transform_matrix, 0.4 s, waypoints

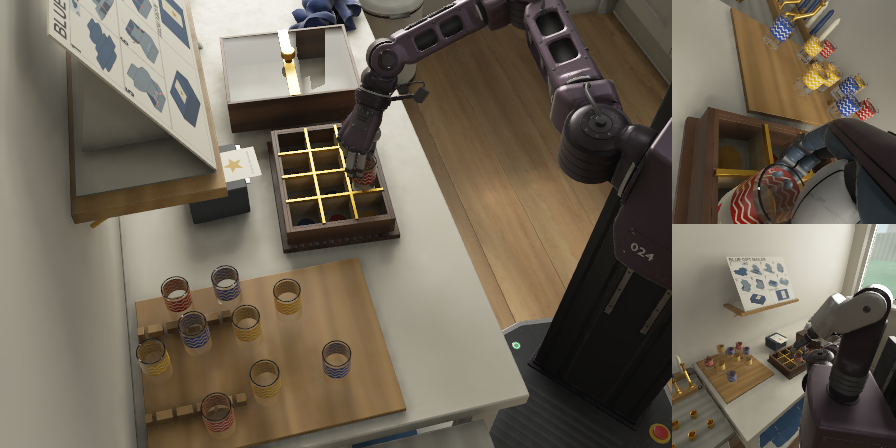R 138 -525 91, 0 -1 -100, 99 17 0, 38, tips 12 12 105, 20 63 105, 5 62 105, -8 36 47, -18 35 42. Base. Camera 900 -4 1102, -49 -37 -79, -61 79 0
matrix: -0.167 0.986 0.000 0.138 0.986 0.167 -0.007 -0.525 -0.007 -0.001 -1.000 0.091; gripper: 0.038; thumb: 0.012 0.012 0.105; index: 0.020 0.063 0.105; middle: 0.005 0.062 0.105; ring: -0.008 0.036 0.047; little: -0.018 0.035 0.042
base: 0.000 0.000 0.000

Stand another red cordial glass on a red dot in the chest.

matrix: -0.166 0.986 -0.001 0.137 0.986 0.166 -0.010 -0.525 -0.010 -0.003 -1.000 0.074; gripper: 0.022; thumb: 0.013 0.024 0.103; index: 0.020 0.056 0.104; middle: 0.005 0.057 0.104; ring: -0.008 0.035 0.047; little: -0.018 0.034 0.043
